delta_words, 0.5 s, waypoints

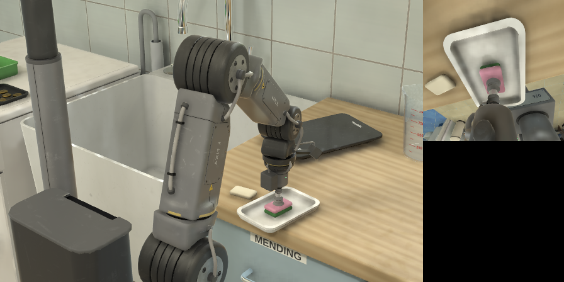R 127 769 1324, 0 100 0, 67 0 -74, 40. Camera 789, -1 42 91, 100 2 0

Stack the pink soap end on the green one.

R left 6 up 24 away 7 cw 9
